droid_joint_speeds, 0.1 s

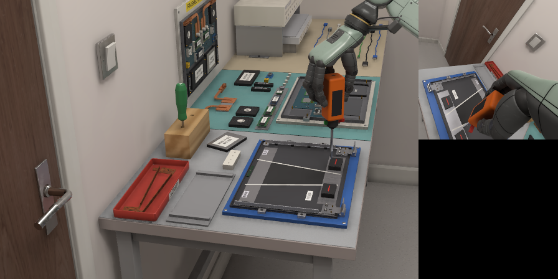R joints 36 -9 132 23 -94 -34, 423 -129 201, -2 1 -100, 99 11 -2, 35, tips 19 28 148, 30 82 150, 9 82 150, -13 51 67. Torso joints 839. Base. Camera 883 1237 753, -11 -90 -42, -99 14 -5

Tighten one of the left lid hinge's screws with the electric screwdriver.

[-0.78, -0.05, 0.03, -0.40, 0.27, 0.62, 0.83, 0.016, 0.003, 0.000, 0.000, 0.000, 0.000, 0.000, 0.000, 0.000, 0.000, 0.000, 0.000, 0.000, 0.000, 0.000, 0.00]
